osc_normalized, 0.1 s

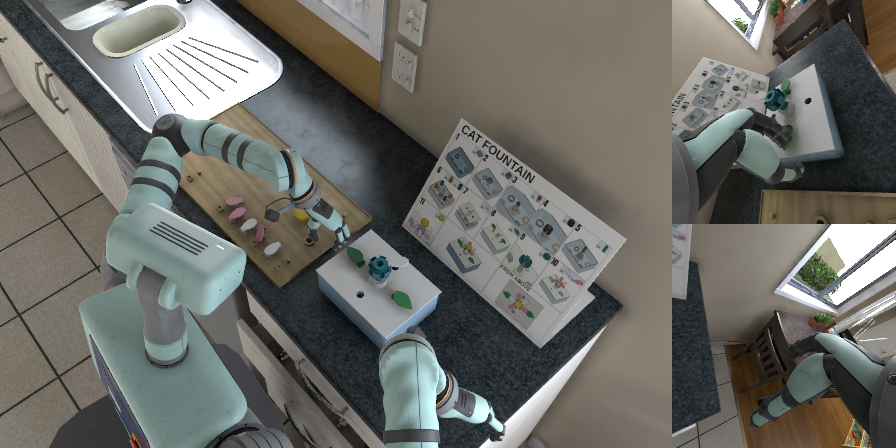R 365 -362 284, 0 0 -100, 64 -77 0, 81, tips 13 -10 103, 18 89 104, 3 90 105. L 448 120 138, -4 5 -100, -60 80 7, 32, tips 13 -17 104, 20 -62 105, 5 -62 105. Base. Camera 5 -535 1269, 35 48 -80, 81 -58 0

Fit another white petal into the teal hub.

[0.000, 0.000, 0.000, 0.000, 0.000, 0.000, -1.00, 0.000, 0.000, 0.000, 0.000, 0.000, 0.000, 0.000, 0.000, 0.000, -0.051, 0.101, -0.071, -0.010, -0.015, -0.120, 0.19, 0.000, 0.000, 0.000, 0.000, 0.000, 0.000, 0.000, 0.000, 0.000, 0.000, 0.000, 0.000]
